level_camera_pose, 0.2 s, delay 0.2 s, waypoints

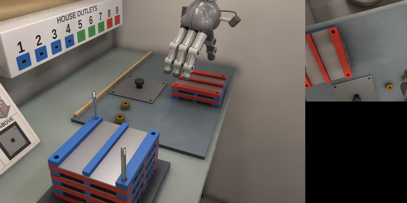R 139 297 733, -3 100 -4, -62 -5 -78, 152, tips 0 -102 170, 30 99 173, 0 99 173, -30 98 174. Base. Camera 462, 2 51 86, 100 -4 0
R535574433497600496438495422152t500500500i500500500m500500500r500500500 B500500500

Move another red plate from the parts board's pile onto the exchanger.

R546584451498600496459496409152i500500499
